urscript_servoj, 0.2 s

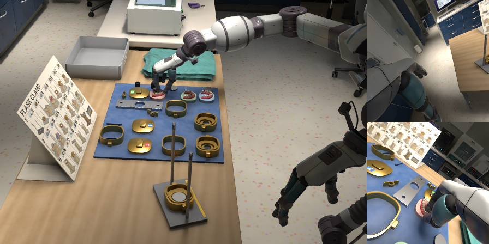R joints 97 71 -79 89 66 -43 26, 812 -521 46, 8 0 -100, 100 2 8, 0, tips 21 43 153, 25 68 155, 8 54 85. L joints 83 111 -38 136 81 -73 58, 475 492 322, 1 0 -100, -92 -39 -1, 119, tips 22 14 152, 30 -130 154, 6 -130 154. Torso joints 435. Base. Camera 792 1243 1019, -4 -84 -54, -100 2 4
servoj([1.6895, 1.2324, -1.3717, 1.5619, 1.1551, -0.7512, 0.4572]) # right
rq_move(255) # right
set_thumb([0.021, 0.043, 0.153]) # right
set_index([0.025, 0.068, 0.155]) # right
set_middle([0.008, 0.054, 0.085]) # right
servoj([1.4430, 1.9335, -0.6587, 2.3703, 1.4154, -1.2722, 1.0086]) # left
rq_move(0) # left
set_thumb([0.022, 0.014, 0.152]) # left
set_index([0.030, -0.130, 0.154]) # left
set_middle([0.006, -0.130, 0.154]) # left
set_torso([0.435])
set_base([0.000, 0.000, 0.0000])

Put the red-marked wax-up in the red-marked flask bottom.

servoj([1.6905, 1.2315, -1.3717, 1.5608, 1.1560, -0.7542, 0.4565]) # right
rq_move(254) # right
set_thumb([0.023, 0.056, 0.149]) # right
set_index([0.027, 0.056, 0.150]) # right
set_middle([0.008, 0.054, 0.081]) # right
servoj([1.4423, 1.9323, -0.6577, 2.3700, 1.4150, -1.2734, 1.0090]) # left
set_base([0.000, 0.000, 0.0002])
